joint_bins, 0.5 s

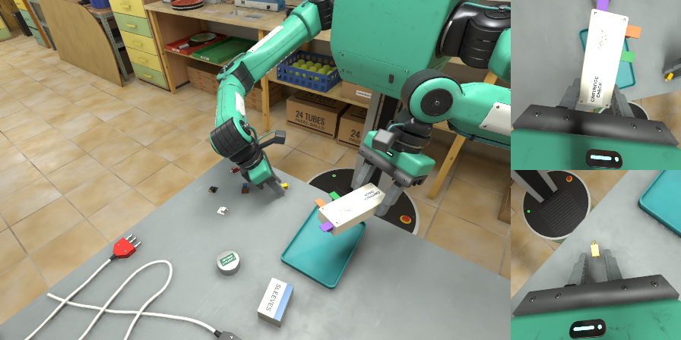R joints 67 9 -69 70 -86 99 -93, 575 48 18, -45 24 -86, 46 89 0, 28. L joints 74 61 -66 121 -106 88 45, 556 287 140, 33 -6 -94, -19 -98 0, 49. Torso joints 574. Camera 942 447 560, -44 -60 -67, -77 64 -6

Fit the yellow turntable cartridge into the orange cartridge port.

128 128 128 127 128 128 128 0 128 128 128 128 128 128 128 91 128
